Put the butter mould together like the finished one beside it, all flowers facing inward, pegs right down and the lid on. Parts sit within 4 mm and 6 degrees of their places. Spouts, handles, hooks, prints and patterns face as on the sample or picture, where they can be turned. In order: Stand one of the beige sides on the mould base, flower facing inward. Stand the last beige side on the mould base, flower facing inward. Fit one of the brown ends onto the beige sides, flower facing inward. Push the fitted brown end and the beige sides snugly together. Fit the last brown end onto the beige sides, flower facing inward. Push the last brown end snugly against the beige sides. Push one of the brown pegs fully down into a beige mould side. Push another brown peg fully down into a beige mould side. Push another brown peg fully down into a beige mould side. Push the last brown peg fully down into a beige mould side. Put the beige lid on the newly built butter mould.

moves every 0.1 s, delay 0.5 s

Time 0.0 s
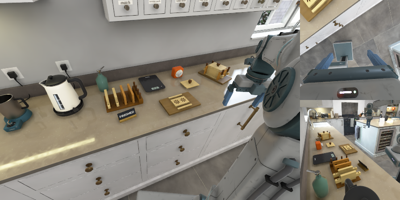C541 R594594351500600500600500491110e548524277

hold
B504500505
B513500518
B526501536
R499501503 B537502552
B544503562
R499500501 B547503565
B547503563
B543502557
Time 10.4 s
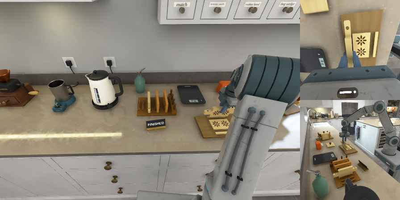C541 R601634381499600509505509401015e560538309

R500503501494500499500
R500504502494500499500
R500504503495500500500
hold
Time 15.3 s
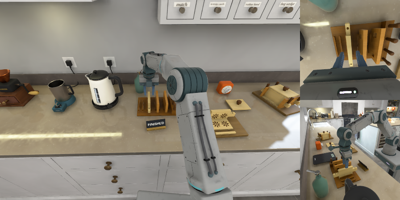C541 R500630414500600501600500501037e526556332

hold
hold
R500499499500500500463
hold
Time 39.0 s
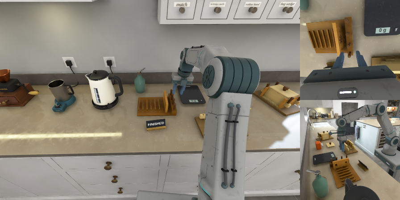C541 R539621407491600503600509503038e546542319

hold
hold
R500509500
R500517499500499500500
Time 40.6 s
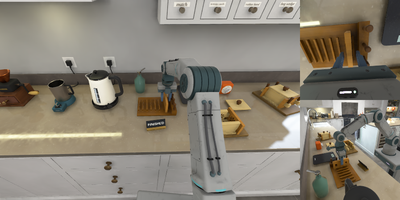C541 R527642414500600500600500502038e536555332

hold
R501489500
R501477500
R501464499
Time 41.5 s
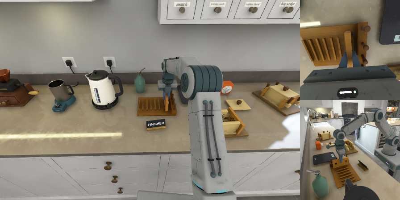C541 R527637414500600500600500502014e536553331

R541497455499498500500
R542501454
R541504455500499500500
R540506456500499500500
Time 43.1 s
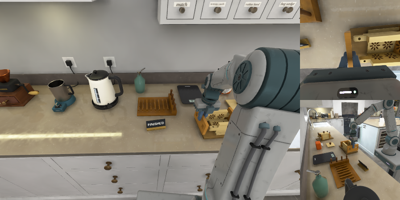C541 R569636367500600500600500506014e550530296

R504507500
R504504500
R505501500
R505501501
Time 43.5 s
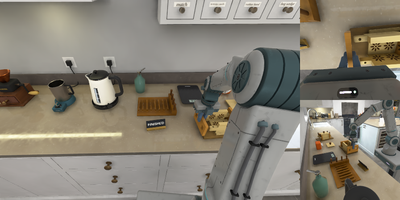C541 R569637367500600500600500506014e550530297

R505501500
R504501499
R504501500
R504501502
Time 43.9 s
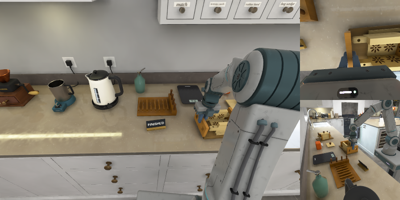C541 R571640367500600501600500507014e551531298

R504501501
R504501500
R505501500
R505501501
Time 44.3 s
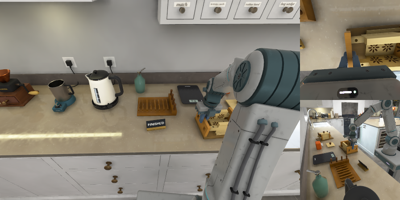C541 R573640367500600501600500507014e552531298

R505501501
R505501500
R505501500
R505501501
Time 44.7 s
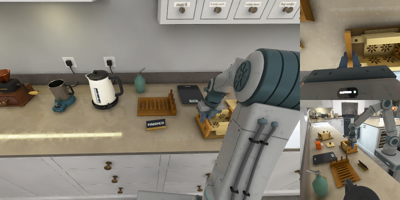C541 R574640367500600500600500507014e552531298

R505501500
R504501500
R504501500
R505501501
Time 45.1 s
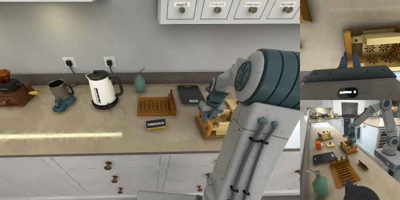C541 R576640367500600500600500507014e553531299

hold
hold
hold
R500500500500500500500
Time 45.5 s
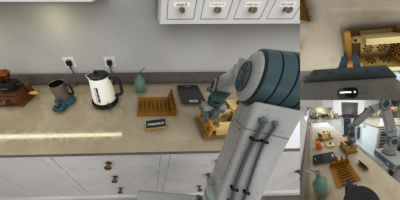C541 R578640367500600500600500507014e554532299

hold
hold
hold
hold
hold
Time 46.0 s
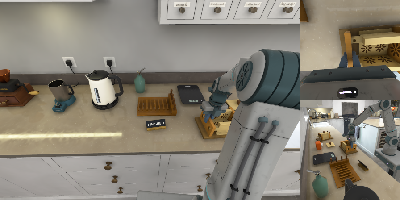C541 R579640367500600500600500507014e554532299

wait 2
R500500500500500500540
R500500500500500500540
R500500500500500500540
R500500500500500500540
R500500500500500500534
hold
R501499500501500499514
R503498499503500496500
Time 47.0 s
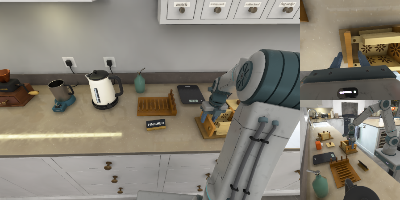C541 R579640367500600500600500507054e554532299

R506497498505501493500
R509495496508502489500
R511492496510502486500
R511491495510502485500
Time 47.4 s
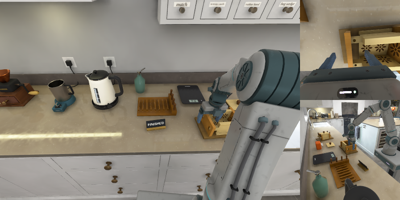C541 R579640367500600501600500507105e554532299

R511491495510502485500
R511492496509502487500
R510494495508501489500
R508500493505501493500
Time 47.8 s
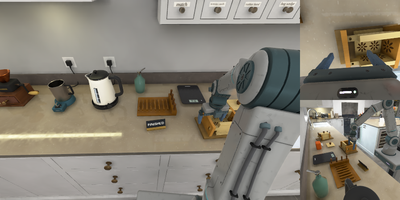C541 R582638366513599510599487504106e551530295

R506506492502501497500
R504508495
R501507499500500499492
R501504500500500498500
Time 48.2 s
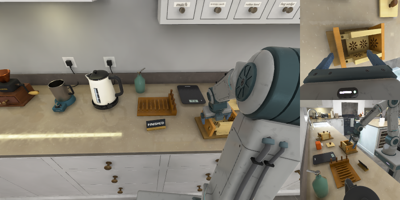C541 R587634364533591523594466498106e545526287

R502504500500500497492
R503504500500501496500
R502504500500502497492
R503504500500502497500
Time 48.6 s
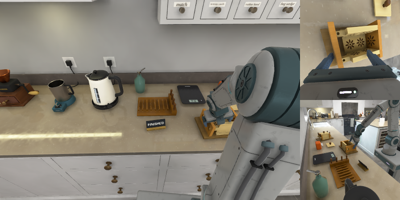C541 R589636361538589525592462496106e544526285

R503505500500501496493
R503504499499502495500
R502504499499502495493
R503504500500502495500
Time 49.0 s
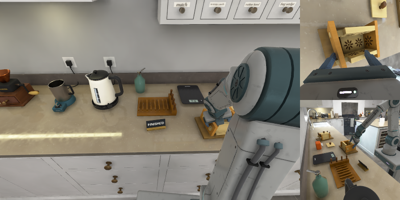C541 R591636362544586526589455495087e543526287

R503504500500502495495
R503504500500501497500
hold
hold
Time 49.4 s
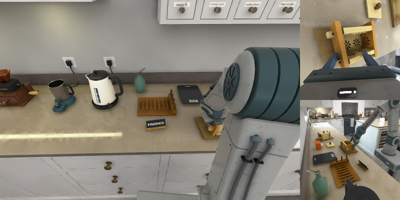C541 R592636362552582525585448493074e541527289

hold
hold
R500500499
R497495499
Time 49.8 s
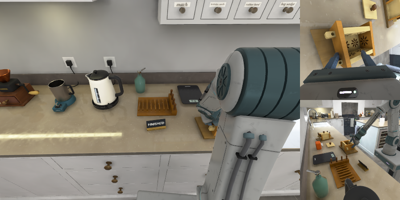C541 R592636362557578524582443492071e539527291

R494488499
R493481500
R495476500
R496473502500500501500
R486473510498500505500
R473475520496500510465
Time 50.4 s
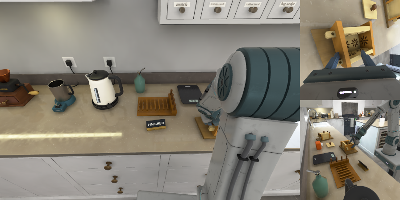C541 R591636361557579524582443492069e539527289

R461484528494500513500
R455493531493499515500
R451500533492499517500
R450503534492500518500
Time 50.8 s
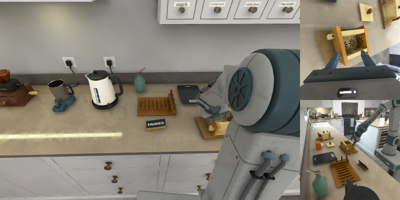C541 R589626362557579524582444492069e540525281

R450505534493500517500
R452506533493499517500
R455510531493499516500
R460516528494500514500
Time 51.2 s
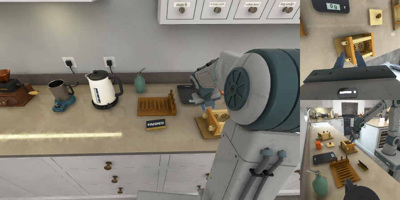C541 R573618373541590518591459496034e539526285

R472520519496500510500
R485519509498500506500
R494512503
hold
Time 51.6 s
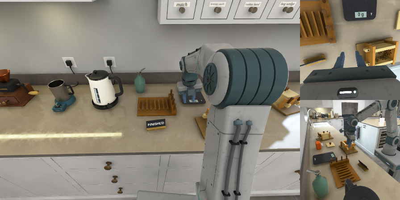C541 R549620389513599506599487501034e537534306

hold
hold
hold
hold
